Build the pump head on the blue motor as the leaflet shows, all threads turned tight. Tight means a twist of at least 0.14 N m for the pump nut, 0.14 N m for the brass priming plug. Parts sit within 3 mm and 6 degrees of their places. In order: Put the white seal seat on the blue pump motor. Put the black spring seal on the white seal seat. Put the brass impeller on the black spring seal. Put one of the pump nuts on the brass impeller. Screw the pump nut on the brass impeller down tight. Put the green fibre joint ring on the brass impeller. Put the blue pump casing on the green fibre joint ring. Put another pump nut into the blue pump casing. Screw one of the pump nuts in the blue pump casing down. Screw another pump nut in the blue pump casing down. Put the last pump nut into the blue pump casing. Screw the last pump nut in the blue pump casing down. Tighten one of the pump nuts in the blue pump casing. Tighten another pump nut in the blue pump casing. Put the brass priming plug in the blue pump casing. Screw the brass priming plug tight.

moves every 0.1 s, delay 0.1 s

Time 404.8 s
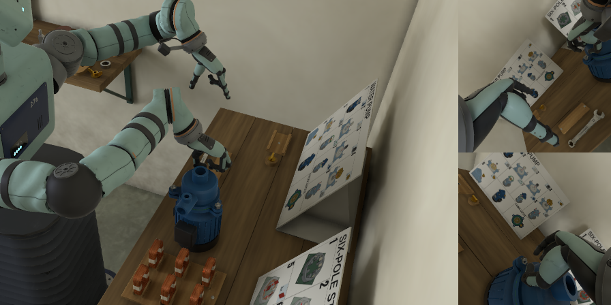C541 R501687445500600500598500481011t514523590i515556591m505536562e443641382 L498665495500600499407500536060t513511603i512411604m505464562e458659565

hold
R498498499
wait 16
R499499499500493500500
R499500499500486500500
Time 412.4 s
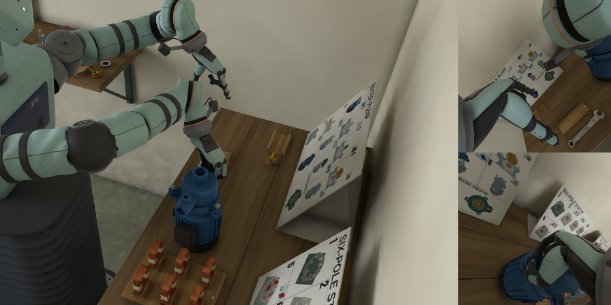C541 R503692445499600499561500421005t513526590i515549592m505538553e445635404 L498665495499600499407500536060t513511603i512411604m505464562e458658565

Rt500495500i499507500m500500502
Rt500498500m500500504
Rm500500505
Rt501501500m500499508
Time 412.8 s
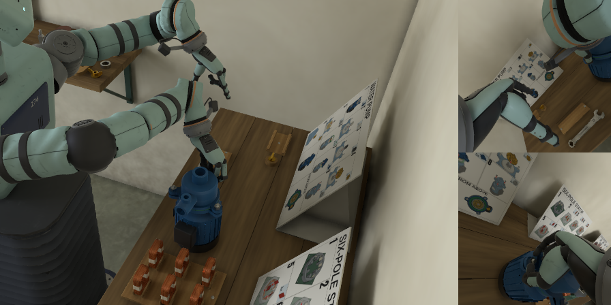C541 R502692446499600499561500421012t513522590i514555592m505537555e445635404 L498665495500600499407500536060t513511603i512411604m505464562e458658565

R498498498501498499500m500500508
R497499498501491499500
R497499498501482499500m500501506
R498499498501478500500
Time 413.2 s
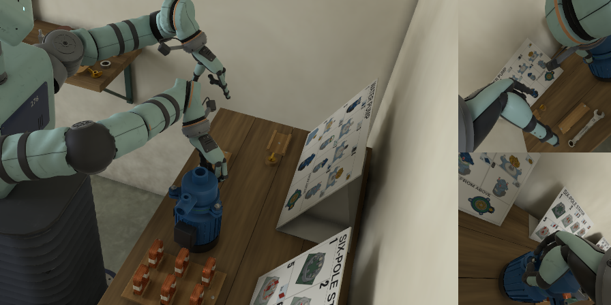C541 R502692446500600499568499427011t514523590i514557592m505537563e445636399 L498665495500600499407500536060t513511603i512411604m505464562e458658565

R499499499501479500500i500499499m500500501
R499499500501487500500m500500498
R499498500m500500497
hold
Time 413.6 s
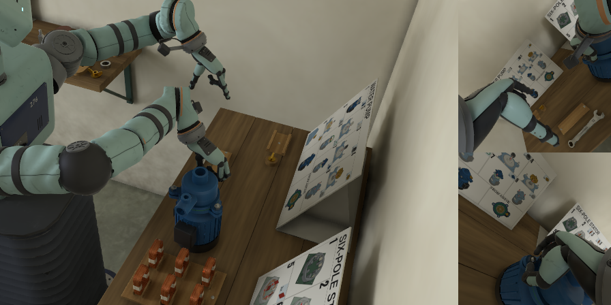C541 R502692445500600500584500446011t514523590i515556591m505537565e445639393 L498665495500600499407500536060t513511603i512411604m505464562e458659565

Rm500500498
Rt500501500i500499500
Rt500505500i500495500
hold
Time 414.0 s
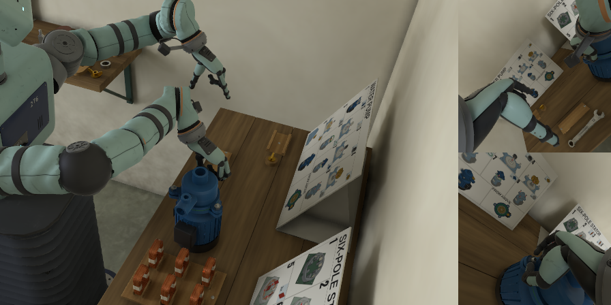C541 R502692445500600500584500446010t514523590i515555591m505537562e445639393 L498665495500600499407500536060t513511603i512411604m505464562e458659565

Ri500495500
Ri500495500
Rt500497500i500495500
Rt500498499i500499499
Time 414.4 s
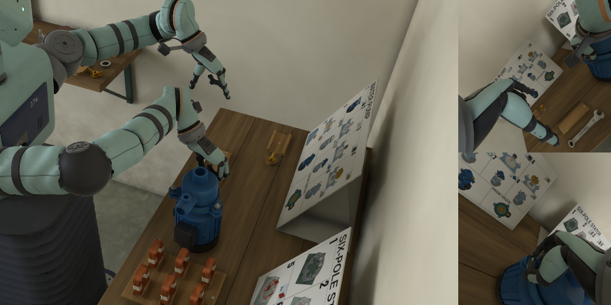C541 R502692445500600500584500446004t514527591i515550592m505537562e445639393 L498665495500600499407500536060t513511603i512411604m505464562e458659565

Rt501501499i501497498m500500499
Rm500500498
Rt501503499i501496499m500500498
Rt500503499m500500498
Ri500495498
Rt500504499
R498499500500507500500t500505498i501494497m500500499
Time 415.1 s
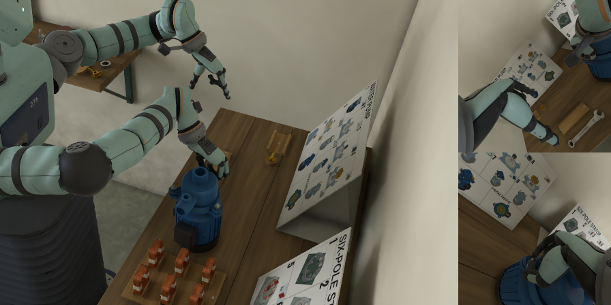C541 R502692445500600500584500446004t515527590i515549591m505537559e445639393 L498665495500600499407500536060t513511603i512411604m505464562e458659565

R497499499500517500500
R497499499500522500500t501506497i502493496m500500498
R497499500499522500500t501507497i501492497
R497499500499515499500t501508497
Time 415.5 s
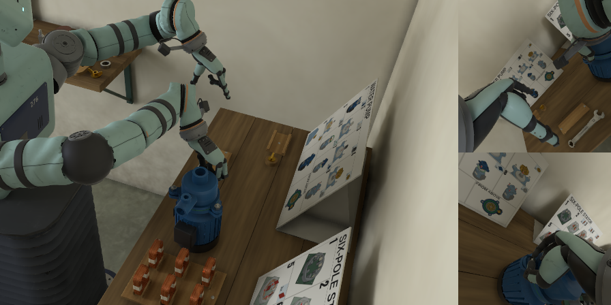C541 R502692445500600500568501426003t514527590i516549591m505537558e445635402 L498665495499600499407500536060t513511603i512411604m505464562e458659565

R497499500500506499500i501491496
Rt503509496i502490495m501500498
hold
Rt503510495i502489493
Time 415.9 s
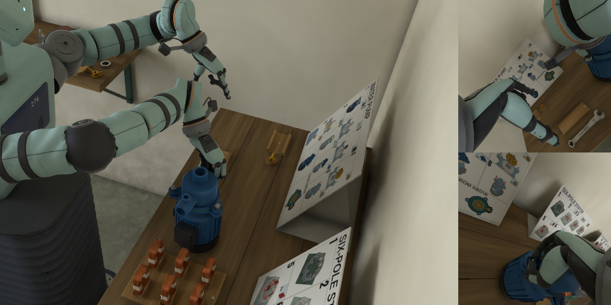C541 R502692446500600500561500421003t513528590i516549592m505537557e445635403 L498665495499600499407500536060t513511603i512411604m505464562e458658565

hold
hold
R498498499500500500500t503511494i502487492m500500499
hold
Rt503514493i502486491m500500498
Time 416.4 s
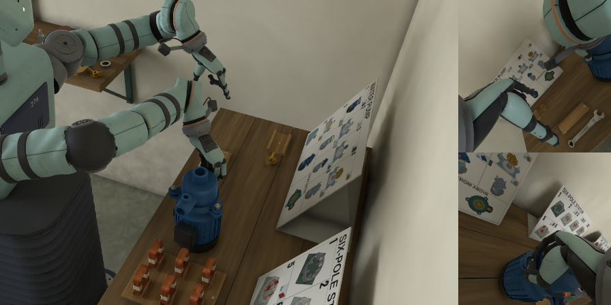C541 R502692445499600499562500421003t514528590i517548592m505537556e445635403 L498665495499600499407500536060t513511603i512411604m505464562e458658565

hold
R498498499500500500500t504515492i501485491
hold
Rt504516491i502484490m500500499
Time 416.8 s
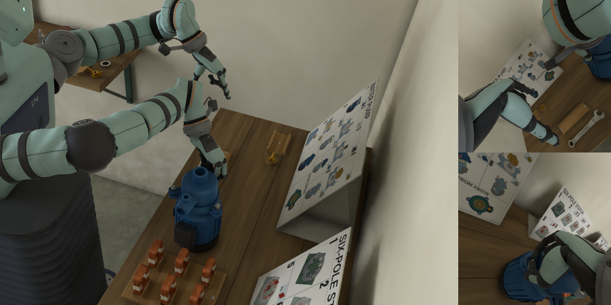C541 R502692446499600499562500422003t513528591i515548592m505537554e445635404 L498665495499600499407500536060t513511603i512411604m505464562e458658565

Rt505517490i504484489
Rt504515492i503486491m500500499
Rt502507497i501494497
Rt500499500i501500500m500500501
Ri500501500m500500501
Rt500498500i500502500
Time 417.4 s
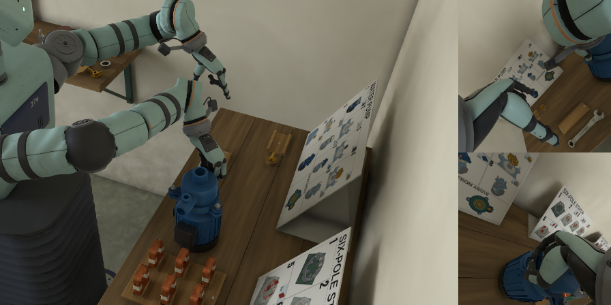C541 R502692446499600499562500421004t513527591i516549592m505538555e445635404 L498665495500600499407500536060t513511603i512411604m505464562e458658565

Rt500497500i499503500
Rt500495500i499506500
Ri499506500m500500502
Rt501498500m501498505
Rt501500500i500502499m501498506
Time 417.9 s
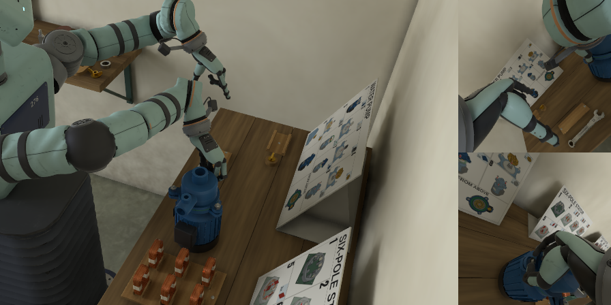C541 R502692446499600499562500421011t513522591i515555592m505537556e445635404 L498665495499600499407500536060t513511603i512411604m505464562e458658565

Rm501500505
R498499498501492499500m500500505
R498500497501480499500m500501506
R498500496501473499500m500502505
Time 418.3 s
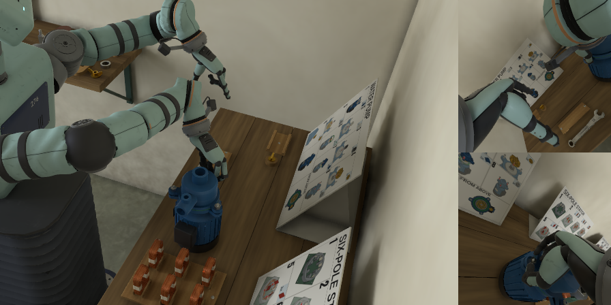C541 R502692446499600499569500428011t514523591i515556591m506536562e445636399 L498665495500600499407500536060t513511603i512411604m505464562e458658565

R499499498501471499500m500501501
R500499500501471500500m500500498
R499499500500471500500
R499499500500471500500
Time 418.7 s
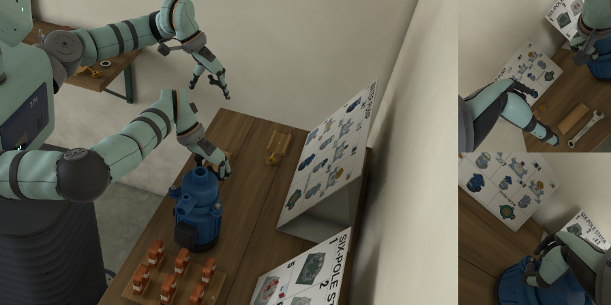C541 R502692445500600500594500465011t514523591i515556591m506537564e444642386 L498665495500600499407500536060t513511603i512411604m505464562e458659565

R499499500501471500500
R499498499501472500500
R499498499501472500500
R499499499500481500500
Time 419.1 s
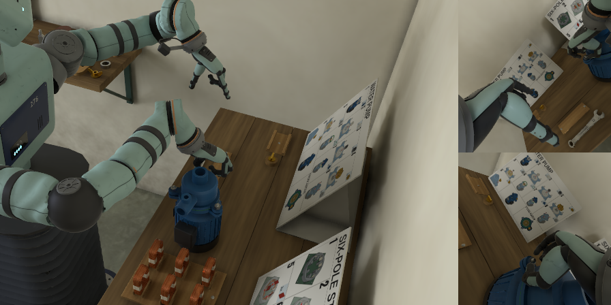C541 R502692446500600500600500508011t514523591i515556591m506536563e442650377 L498665495500600499407500536060t513511603i512411604m505464562e458659565

R499499499500493500500
hold
hold
Rt499501500
